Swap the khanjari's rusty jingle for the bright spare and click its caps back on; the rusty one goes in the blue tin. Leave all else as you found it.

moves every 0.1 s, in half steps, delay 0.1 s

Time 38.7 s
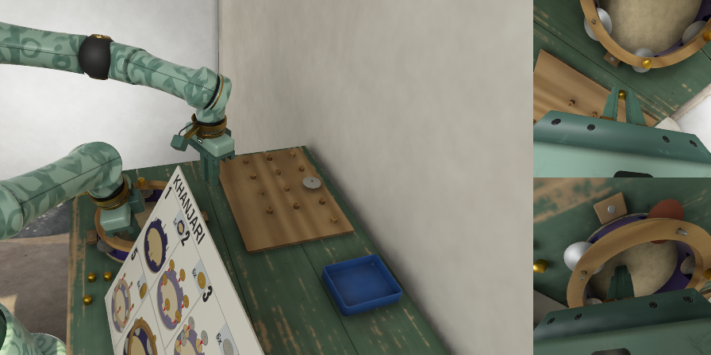C538 R443667412518597519480484597000e406591339 L479652443500600499434500576014e416599479

L502570499
L501534498
hold
hold
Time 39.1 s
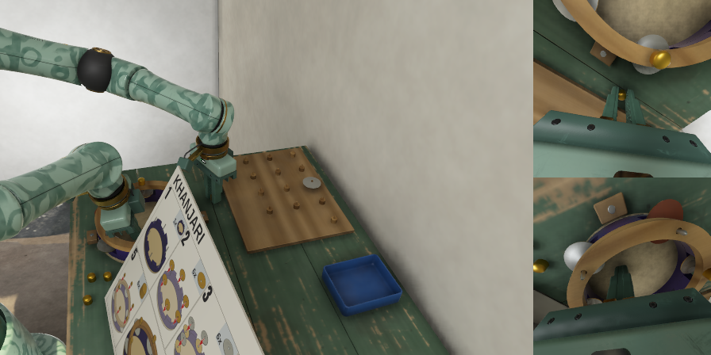C538 R443667412517597519480484597000e406591339 L480666445500600500434500576014e415605477

hold
hold
L502502499500500500518
hold
hold
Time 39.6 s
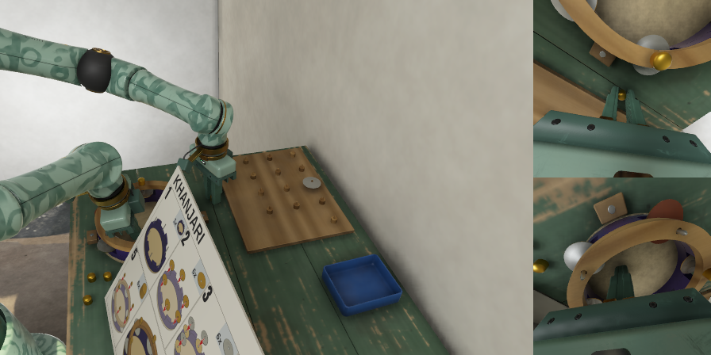C538 R443667412518597519480484597000e406591339 L480666445500600500434500576028e415605477

hold
L500494500
L500462500
L501428502500502500500
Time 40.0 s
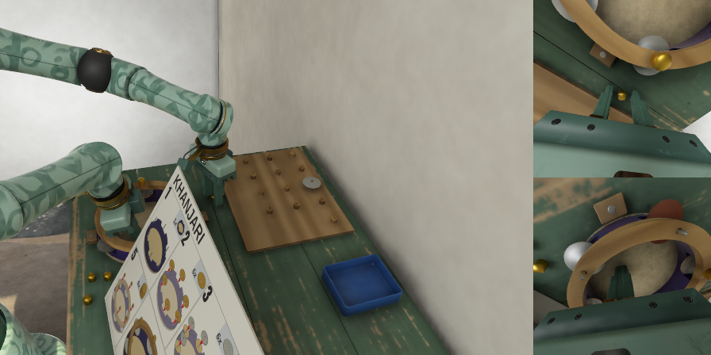C538 R443667412518597519480484597000e406591339 L479665445500600500434500575032e415605477

L500422500500514500500
L498436499501528502500
L487454491501534502500
L473470485500536500500
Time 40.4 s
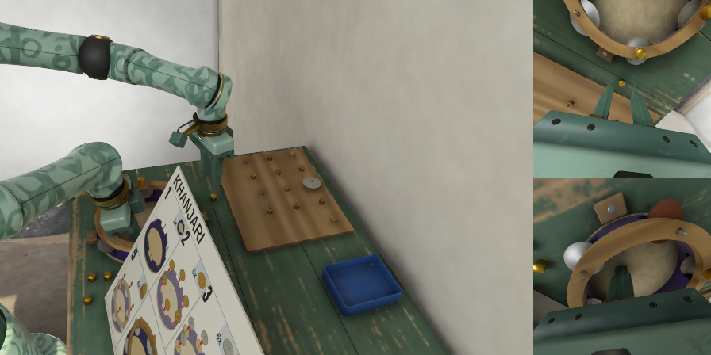C538 R443667412518597519480484597000e406591339 L479650445500600500445500584032e416599480

L461484480500536500500
L451494477499536502500
L446500474499536502500
L449502476501532502500
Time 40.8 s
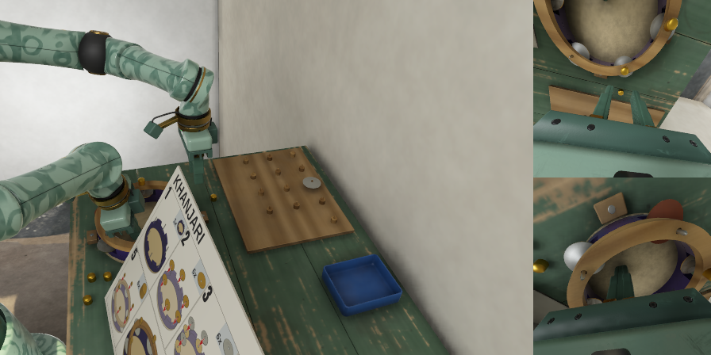C538 R443667412518597519480484597000e406591339 L470646440501600500469500595032e414598485

L468502484501520502500
L489502493
hold
hold
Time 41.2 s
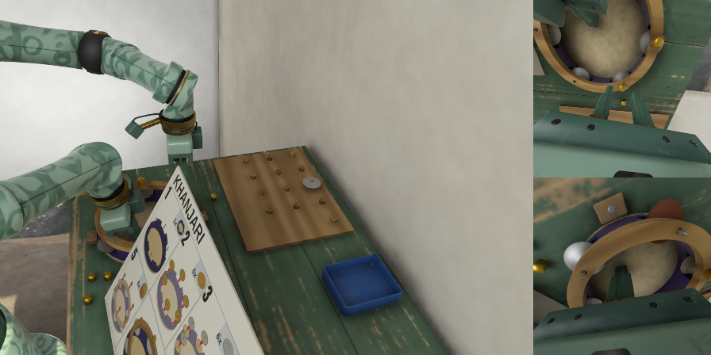C538 R443667412518597519480484597000e406591339 L464646437500600500481500598032e412599487

hold
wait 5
L500524500
L500542500
L500538500
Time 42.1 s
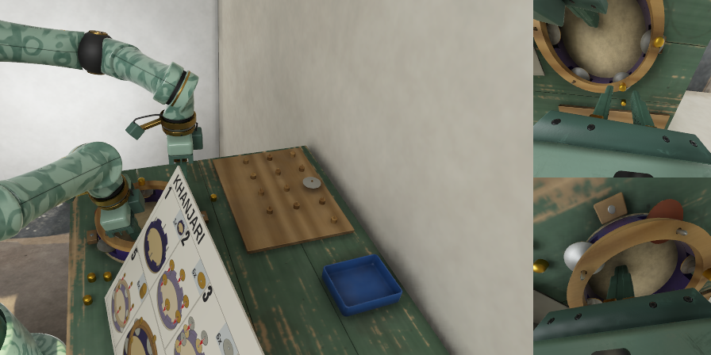C538 R443667412518597519480484597000e406591339 L464648437500600500481500598032e412600487

L500520500
hold
hold
hold
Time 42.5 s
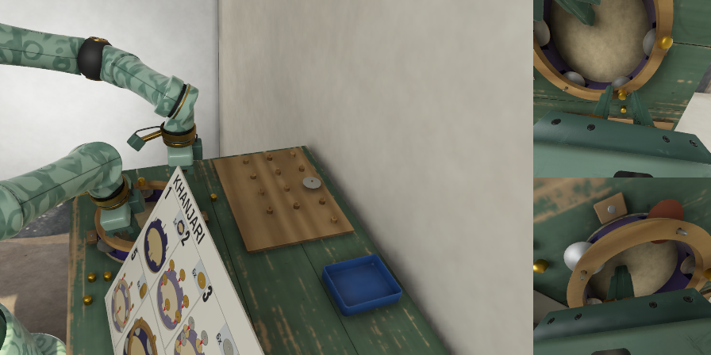C538 R443667412518597519480484597000e406591339 L464653437500600500481500598032e411603487

L502500501500500500468
hold
hold
hold
L500496500
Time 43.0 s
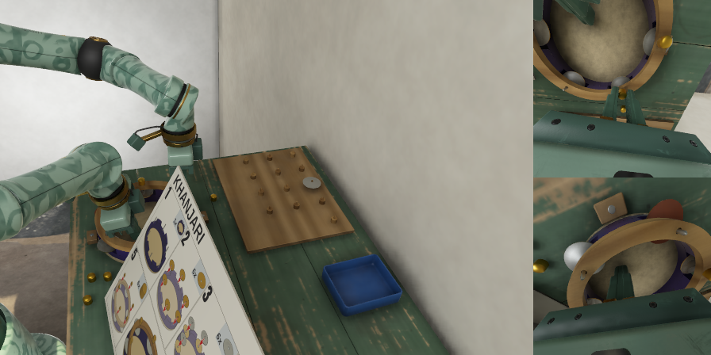C538 R443667412518597519480484597000e406591339 L464653437500600500481500598014e411603487

L500490500
L500476500
L500464500
L502472499
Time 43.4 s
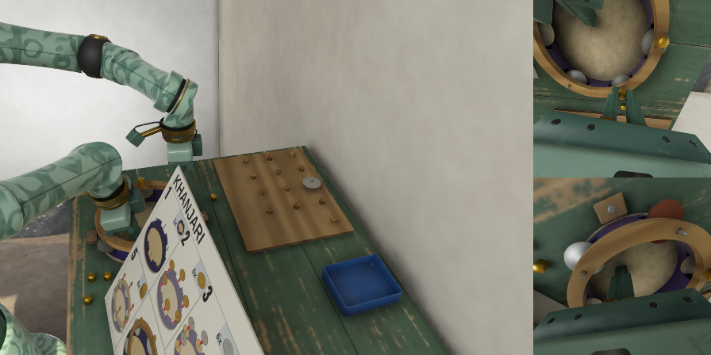C538 R443667412518597519480484597000e406591339 L464650437500600500481500598014e412602487

L502488501
hold
hold
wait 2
L514498542
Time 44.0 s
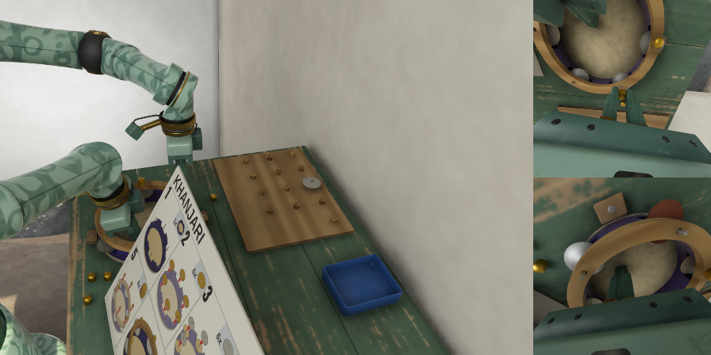C538 R443667412518597519480484597000e406591339 L464647437500600500481500598014e412599487

L524500581
L525524584
L519556565e481532514
L512582534
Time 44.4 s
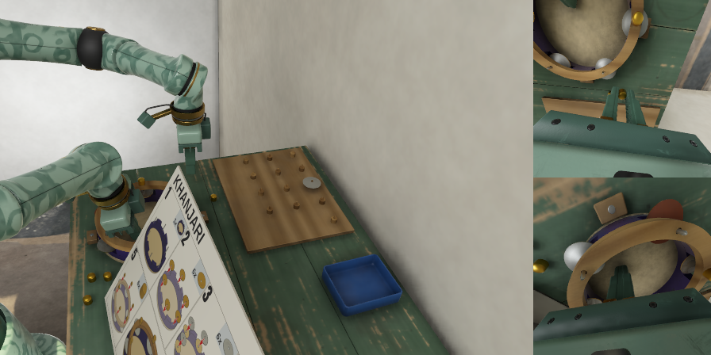C538 R443667412518597519480484597000e406591339 L468649450500600500481500598014e409600492

L503592512
L500566500
L501532498
hold
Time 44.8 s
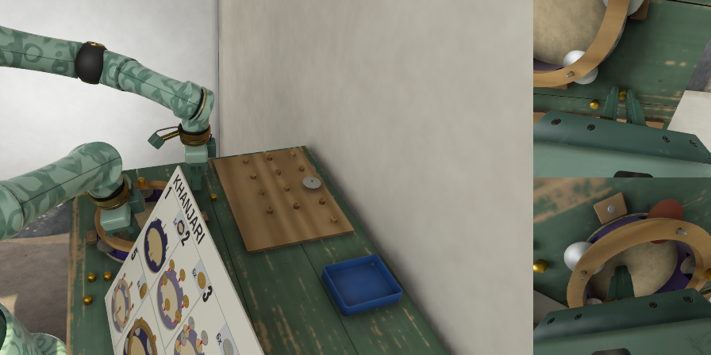C538 R443667412517597519480484597000e406591339 L469665454499600500481500598014e407608491

hold
L500502500
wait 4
L500502500
hold
hold
L501502502500500500518
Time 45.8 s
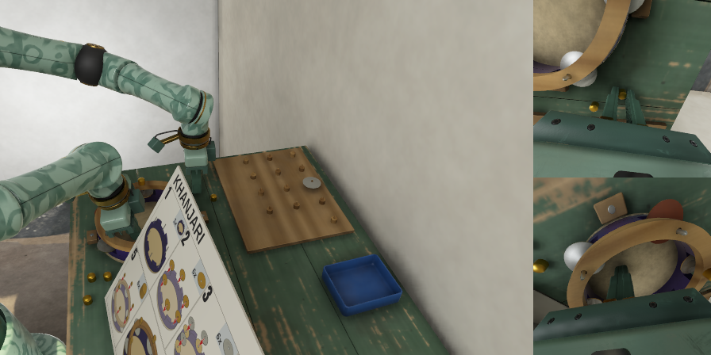C538 R443667412518597519480484597000e406591339 L469666454500600500481500598014e407609491

hold
hold
hold
L502494499
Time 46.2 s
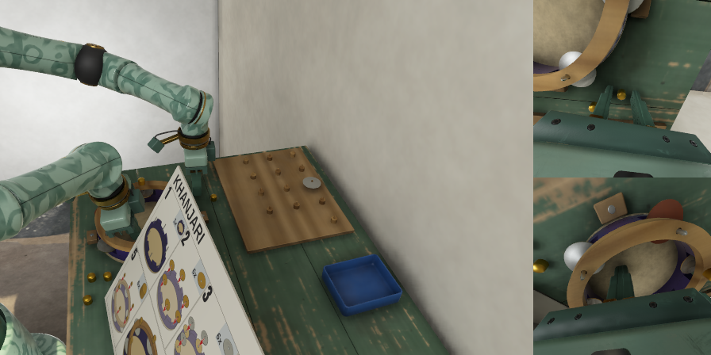C538 R443667412518597519480484597000e406591339 L469666454500600500481500598032e407609491

L502462499
L500428500
L493414496
L481422491
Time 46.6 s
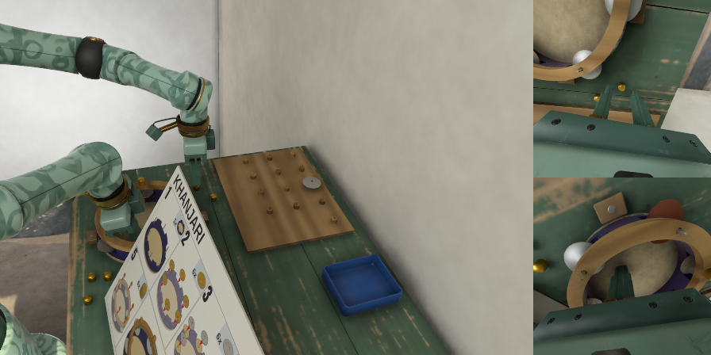C538 R443667412518597519480484597000e406591339 L469656454500600500481500598032e407605493

L457450482
L433476472
L421494465
L418500464
